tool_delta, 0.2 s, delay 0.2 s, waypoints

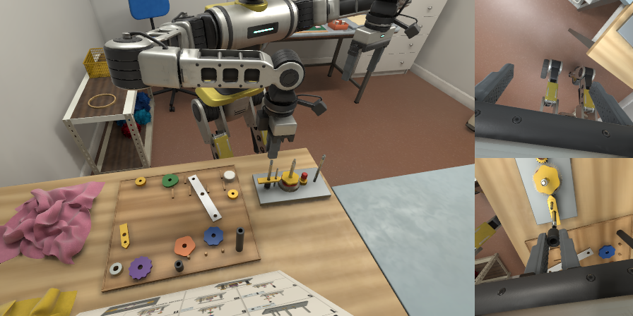R 95 410 440, -1 100 0, 16 0 -99, 17. L 371 316 692, 0 100 0, -84 0 -55, 110. Base. Camera 571, 2 71 71, 100 -2 0

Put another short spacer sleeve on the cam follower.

R503502506500500500483 L499501499 B500500500
